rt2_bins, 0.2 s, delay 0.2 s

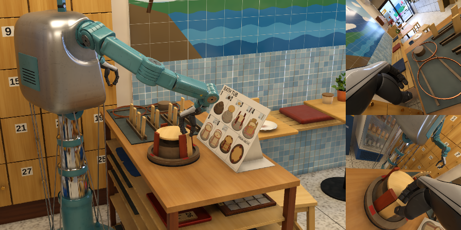R 291 -520 131, -1 -1 -100, -14 99 -1, 19, tips 15 30 125, 21 63 126, 4 64 126. L 450 266 177, 0 0 -100, -99 15 0, 20, tips 15 -29 125, 21 -64 126, 4 -64 125. Base. Camera -1007 -1823 864, 64 69 -33, 73 -68 -1

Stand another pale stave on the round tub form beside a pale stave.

0 128 128 136 128 128 128 182 128 124 128 128 132 128 128 132 127 128 128 128 128 128 128 203 128 128 128 128 128 128 128 128 128 128 128 128
